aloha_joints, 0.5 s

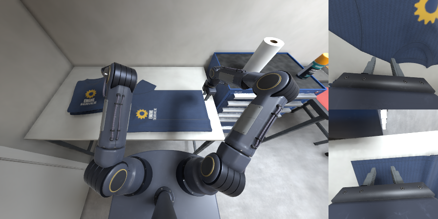R joints 21 48 19 75 -40 60 -78, 571 -310 894, 2 0 -100, -100 0 -2, 43. L joints -21 64 -64 75 -139 -61 53, 572 317 895, 3 1 -100, -100 0 -3, 43. Torso joints 536. Base. Head 0 57. Camera 44 -1 1536, 54 0 -84, 0 -100 0
[-0.367, 1.108, -1.119, 1.302, -2.430, -1.059, 0.918, 0.39, 0.373, 0.839, 0.334, 1.312, -0.691, 1.048, -1.369, 0.39, 0.536, 0.000, 0.000, 0.000, 0.000, 0.999]

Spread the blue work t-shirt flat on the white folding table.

[-0.309, 1.168, -1.104, 1.171, -2.427, -1.126, 0.966, 0.42, 0.351, 0.923, 0.330, 1.183, -0.684, 1.106, -1.399, 0.42, 0.536, 0.000, 0.000, 0.000, 0.000, 0.999]
